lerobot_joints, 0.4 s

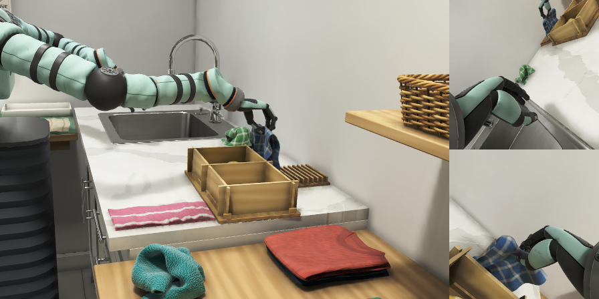R joints 58 44 -47 64 42 -48 59, 708 -283 140, 37 -2 -93, 93 -5 37, 2, tips 13 37 102, 18 50 104, 4 52 104. L joints 47 69 -59 128 47 -65 80, 450 180 124, 20 -7 -98, -92 34 -21, 27, tips 12 -19 105, 18 -58 105, 3 -58 105. Torso joints 360. Base. Camera 167 -1450 443, 33 90 -27, 94 -34 3
{"right_j1.pos": 57.9, "right_j2.pos": 43.6, "right_j3.pos": -47.3, "right_j4.pos": 64.4, "right_j5.pos": 42.1, "right_j6.pos": -48.2, "right_j7.pos": 58.6, "right_grip.pos": 2, "right_thumb_x.pos": 12.9, "right_thumb_y.pos": 36.8, "right_thumb_z.pos": 101.7, "right_index_x.pos": 17.6, "right_index_y.pos": 49.6, "right_index_z.pos": 104.2, "right_middle_x.pos": 3.8, "right_middle_y.pos": 52.4, "right_middle_z.pos": 103.7, "left_j1.pos": 46.9, "left_j2.pos": 68.6, "left_j3.pos": -58.9, "left_j4.pos": 127.8, "left_j5.pos": 46.9, "left_j6.pos": -65.2, "left_j7.pos": 80.5, "left_grip.pos": 33, "left_thumb_x.pos": 12.3, "left_thumb_y.pos": -19.2, "left_thumb_z.pos": 104.7, "left_index_x.pos": 17.8, "left_index_y.pos": -58.4, "left_index_z.pos": 105.1, "left_middle_x.pos": 3.2, "left_middle_y.pos": -58.5, "left_middle_z.pos": 105.3, "t1.pos": 360.5, "forward.pos": 0.0, "left.pos": 0.0, "turn_left.pos": 0.0}

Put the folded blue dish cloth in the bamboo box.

{"right_j1.pos": 54.6, "right_j2.pos": 46.7, "right_j3.pos": -47.9, "right_j4.pos": 72.1, "right_j5.pos": 41.9, "right_j6.pos": -52.0, "right_j7.pos": 63.5, "right_grip.pos": 0, "right_thumb_x.pos": 14.3, "right_thumb_y.pos": 44.7, "right_thumb_z.pos": 98.6, "right_index_x.pos": 17.2, "right_index_y.pos": 42.5, "right_index_z.pos": 101.7, "right_middle_x.pos": 3.8, "right_middle_y.pos": 50.7, "right_middle_z.pos": 103.0, "left_j1.pos": 46.8, "left_j2.pos": 68.5, "left_j3.pos": -59.0, "left_j4.pos": 127.8, "left_j5.pos": 46.9, "left_j6.pos": -65.2, "left_j7.pos": 80.5, "left_grip.pos": 33, "left_thumb_x.pos": 12.2, "left_thumb_y.pos": -19.5, "left_thumb_z.pos": 104.7, "left_index_x.pos": 17.9, "left_index_y.pos": -59.2, "left_index_z.pos": 105.2, "left_middle_x.pos": 3.2, "left_middle_y.pos": -58.6, "left_middle_z.pos": 105.3, "t1.pos": 360.8, "forward.pos": 0.1, "left.pos": 0.0, "turn_left.pos": 0.0}
